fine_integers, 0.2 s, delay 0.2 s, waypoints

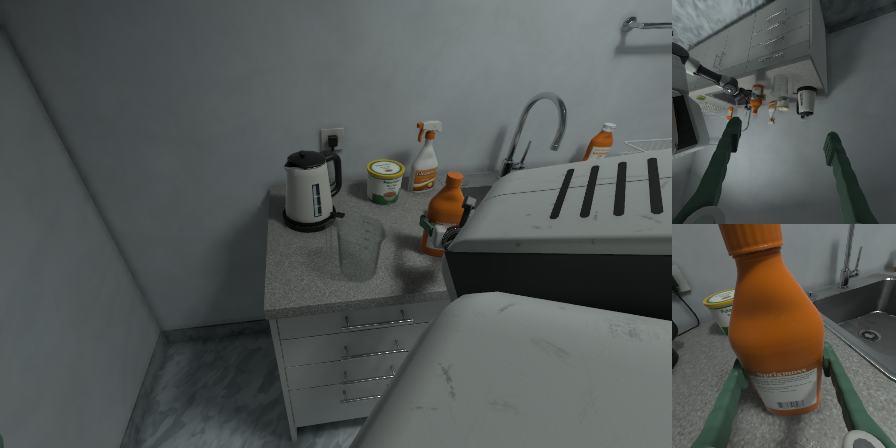R 336 -833 105, 45 -82 -35, -88 -48 0, 98. L 342 -3 482, 22 -81 -55, 97 21 7, 118. Camera 138 -71 629, 49 -65 -59, -80 -60 0
33566,-83278,10470,18832,-11149,13097,9832,34222,-283,48246,14410,17148,-6921,11768

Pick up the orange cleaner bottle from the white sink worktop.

31989,-75590,15374,20375,-8380,14772,8400,34166,-177,48284,14403,17139,-6920,6996
